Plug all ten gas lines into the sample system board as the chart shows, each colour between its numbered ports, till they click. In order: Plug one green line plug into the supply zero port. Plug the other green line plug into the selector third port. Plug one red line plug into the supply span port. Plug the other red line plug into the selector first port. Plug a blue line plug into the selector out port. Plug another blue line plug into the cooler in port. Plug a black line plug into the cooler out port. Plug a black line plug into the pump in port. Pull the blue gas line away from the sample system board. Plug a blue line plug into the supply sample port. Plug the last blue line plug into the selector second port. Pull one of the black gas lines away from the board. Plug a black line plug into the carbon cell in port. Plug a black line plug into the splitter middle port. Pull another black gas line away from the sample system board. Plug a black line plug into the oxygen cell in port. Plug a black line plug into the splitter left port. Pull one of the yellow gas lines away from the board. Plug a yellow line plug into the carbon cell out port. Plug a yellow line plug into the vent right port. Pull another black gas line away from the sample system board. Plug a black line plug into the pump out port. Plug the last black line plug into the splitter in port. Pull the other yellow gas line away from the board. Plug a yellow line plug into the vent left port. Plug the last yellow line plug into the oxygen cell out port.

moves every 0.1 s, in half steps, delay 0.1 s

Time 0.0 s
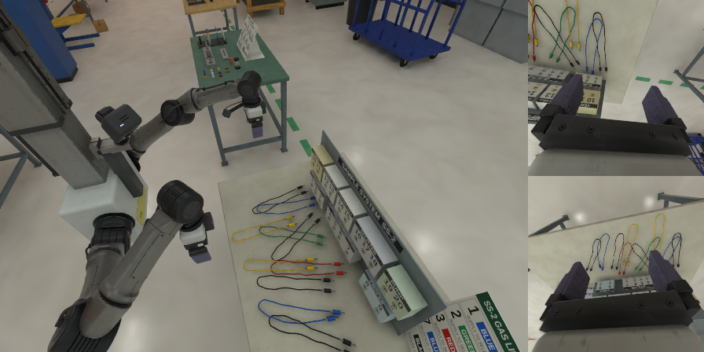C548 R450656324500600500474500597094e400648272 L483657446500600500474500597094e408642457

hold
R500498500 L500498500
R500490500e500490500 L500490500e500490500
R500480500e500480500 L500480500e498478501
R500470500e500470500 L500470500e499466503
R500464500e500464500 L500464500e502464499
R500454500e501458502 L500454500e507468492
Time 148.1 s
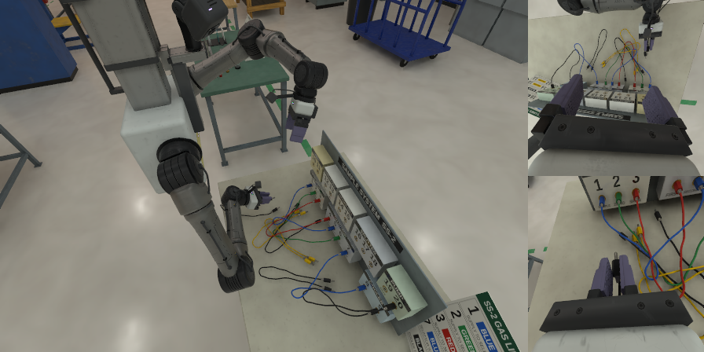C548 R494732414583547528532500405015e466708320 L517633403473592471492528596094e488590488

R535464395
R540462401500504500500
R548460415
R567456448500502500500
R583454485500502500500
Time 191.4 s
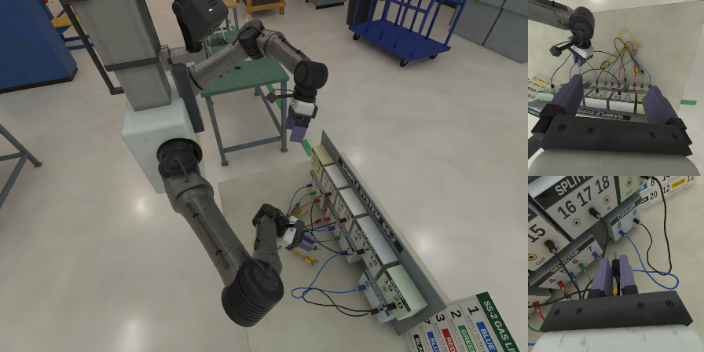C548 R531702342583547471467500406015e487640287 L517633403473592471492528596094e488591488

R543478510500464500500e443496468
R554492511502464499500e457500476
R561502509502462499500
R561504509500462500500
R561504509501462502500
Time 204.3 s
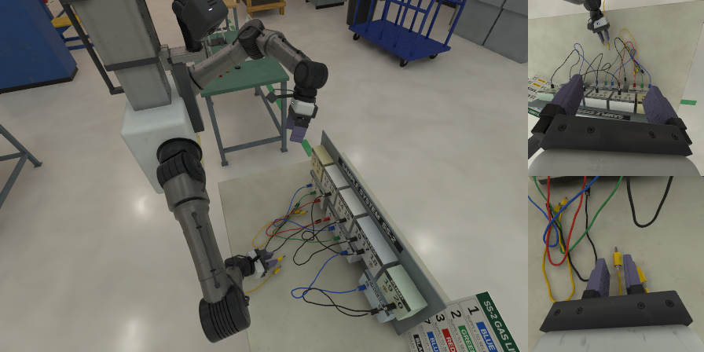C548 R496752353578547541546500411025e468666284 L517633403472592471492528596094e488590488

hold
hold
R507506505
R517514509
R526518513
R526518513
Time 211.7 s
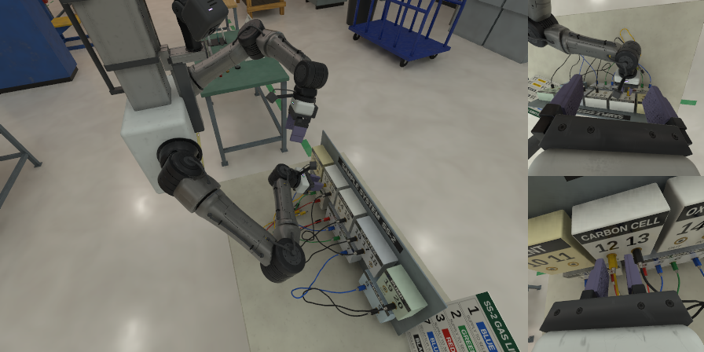C548 R544701407586549515517500401027e503677318 L517633404472592471492528596094e488591488

R458520434497538499500
R459524431499540498500
R457526432499540498500
R459526436499538498500
R466522448500532500500
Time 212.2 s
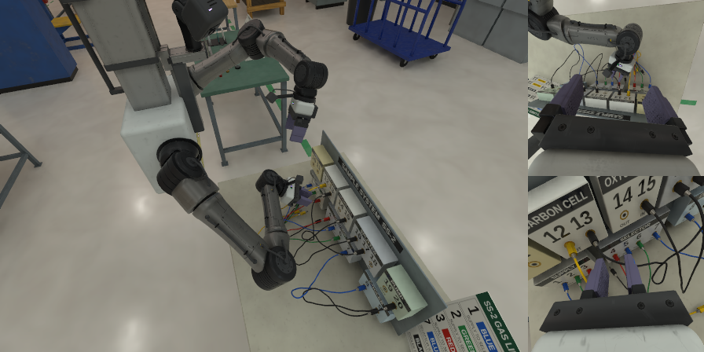C548 R532706390586549485483500401027e497683315 L517633403472592471492528596094e488591488

R474518458500526500500e469528494
R478516466500522500500e438558496
R473520465500524500500e396588499
R464524454498530501500e370598507
R460526442497534499500e365586510
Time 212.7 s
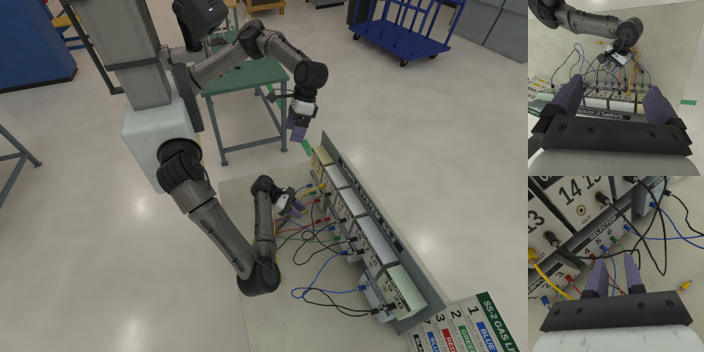C548 R525710379580549465460500408027e482695314 L517633403472592471492528596094e488590488

R459526436499536498500e370570514
R456528435499538498500e378554516
R455530436497538499500e389542519
R455532441497538499500e398532523
R459540445499538498500e405528531
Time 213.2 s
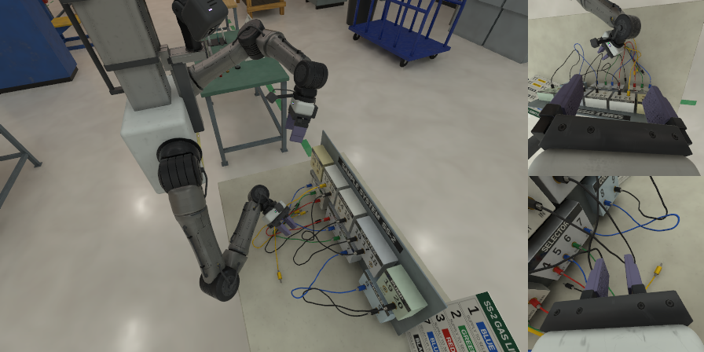C548 R513718363564549441432499426027e450712318 L517633404472592471492528596094e488591488

R463550452499540498500e407526543
R469560462499540498500e416528562
R475568473499538498500e426528576
R478572478499538498500e438528586
R481572479499538498500e448522591
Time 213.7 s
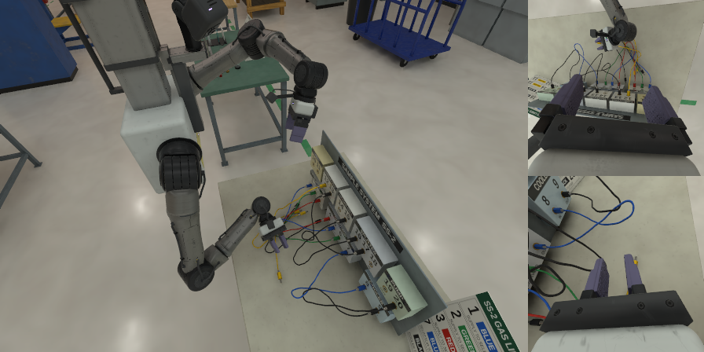C548 R504732351540548422411500455027e427719331 L517633403472592471492528596094e488590488

R481572479499536498500e457518594
R485568481500530500500e467512588
R492558486500518500500e477508568
R500542491e485502546
R502522496e491500521
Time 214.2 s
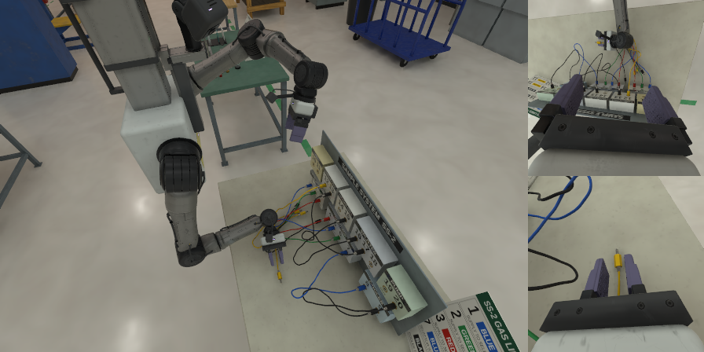C548 R500749345516547413402499482027e417723353 L517633404472592471492528596094e488590488

Re497500506
hold
R500500500
R501502497
R503508489
R507514480
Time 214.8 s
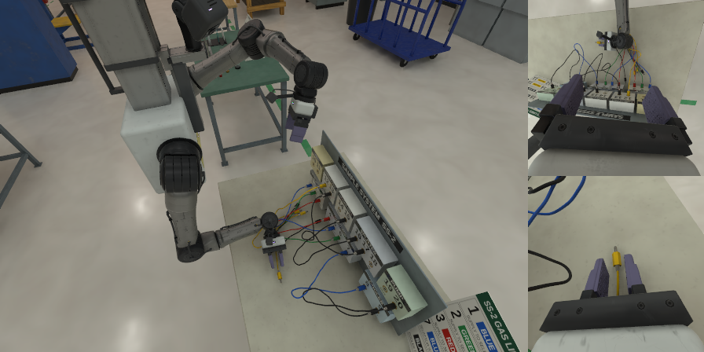C548 R500752344516547413402500482027e416723356 L517633404472592471492528596094e488590488

R508518473
R508518473
R505516484
hold
R500502500
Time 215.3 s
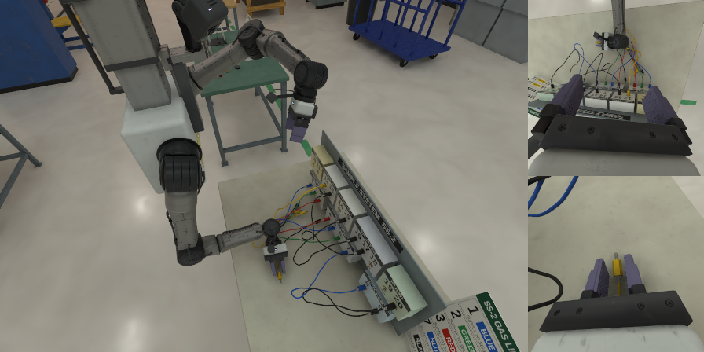C548 R501757339516547413402500482027e417723353 L517633403472592471492528596094e488590488

R500500500502500499472
hold
hold
hold
hold
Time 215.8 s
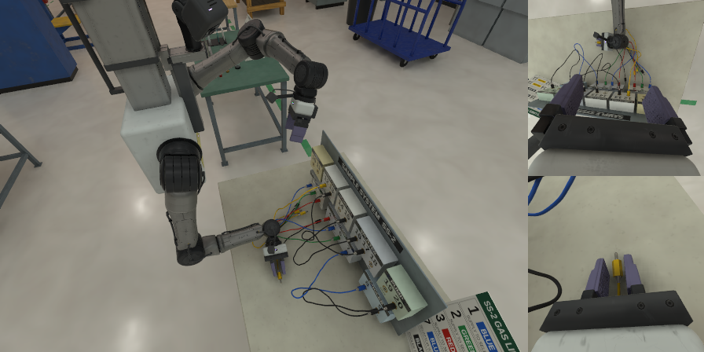C548 R501757339516547413402500482021e417723353 L517633403472592471492528596094e488590488

hold
hold
R500492504
R500476509500498500500
R507458521500488500500
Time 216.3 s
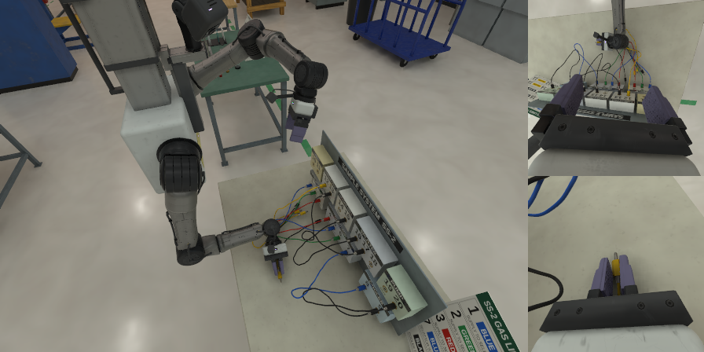C548 R501756339517547413402500481015e417723353 L517633403472592471492528596094e488590488

R514446536498474501500
R518442547498466501500
R521442553500464500500
R523444556500464500500
R525444560499462498500
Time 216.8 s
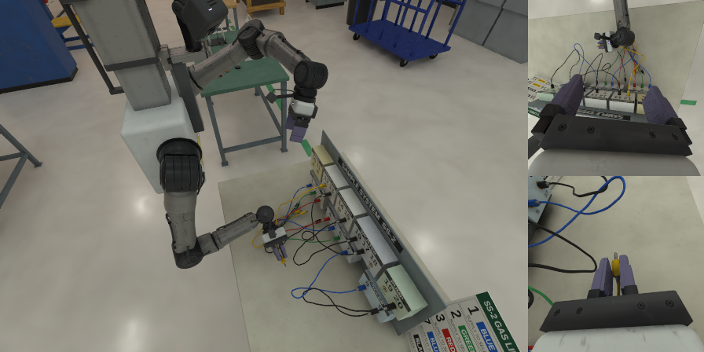C548 R506741350538547420410500457015e415723350 L517633403472592471492528596094e488590488

R526446561499462498500
R527450563500462500500
R526454566500462500500
R524456567500462500500
R525456569500464500500
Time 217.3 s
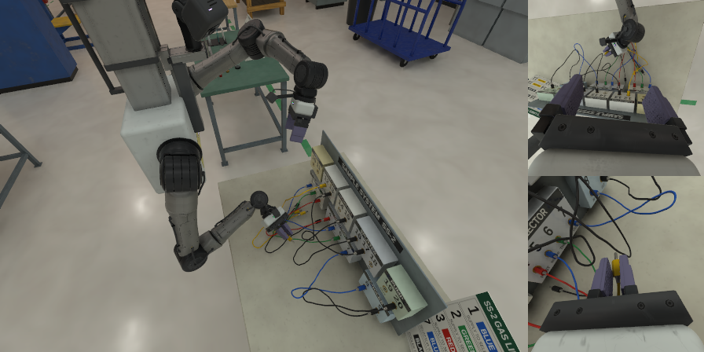C548 R512728367563547438430500429015e419723347 L517633403472592471492528596094e488590488

R525458569500464500500
R526456570502462499500
R523456570500462500500
R523458570500462500500
R524458571500462500500
